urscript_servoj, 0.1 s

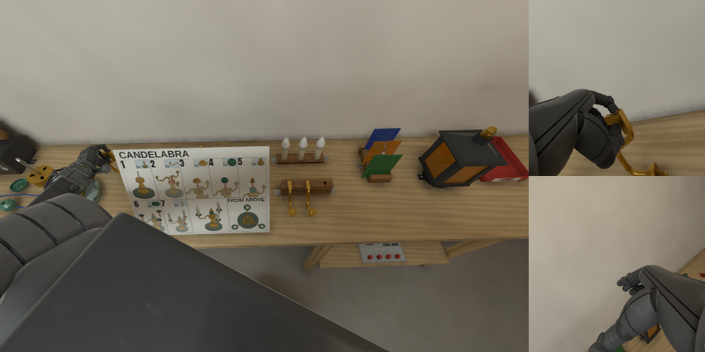R joints 108 83 -65 113 -86 63 -96, 482 -295 1479, 40 75 -52, 89 -45 3, 81, tips 13 -10 103, 18 89 104, 3 90 105, -11 90 102, -24 88 86. L joints -32 48 24 64 5 0 77, 313 720 911, 49 14 -86, -50 -77 -40, 0, tips 16 -39 87, 21 -46 93, 4 -41 89, -8 -31 50, -18 -34 45. Torso joints 883. Base. Head 26 57. Camera 115 31 1539, 49 23 -84, 43 -90 0
servoj([1.8781, 1.4430, -1.1360, 1.9796, -1.5010, 1.0983, -1.6674]) # right
rq_move(0) # right
set_thumb([0.013, -0.010, 0.103]) # right
set_index([0.018, 0.089, 0.104]) # right
set_middle([0.003, 0.090, 0.105]) # right
set_ring([-0.011, 0.090, 0.102]) # right
set_little([-0.024, 0.088, 0.086]) # right
servoj([-0.5598, 0.8432, 0.4237, 1.1230, 0.0951, -0.0017, 1.3497]) # left
rq_move(255) # left
set_thumb([0.016, -0.039, 0.087]) # left
set_index([0.021, -0.046, 0.093]) # left
set_middle([0.004, -0.041, 0.089]) # left
set_ring([-0.008, -0.031, 0.050]) # left
set_little([-0.018, -0.034, 0.045]) # left
set_torso([0.883])
set_base([0.000, 0.000, 0.0000])
set_head([0.4478, 0.9986])

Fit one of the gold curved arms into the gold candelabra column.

servoj([-0.5620, 0.8432, 0.4253, 1.1254, 0.0955, -0.0029, 1.3501]) # left
rq_move(254) # left
set_thumb([0.017, -0.041, 0.085]) # left
set_index([0.019, -0.043, 0.090]) # left
set_middle([0.004, -0.041, 0.090]) # left
set_ring([-0.008, -0.030, 0.050]) # left
set_base([0.000, 0.000, 0.0001])
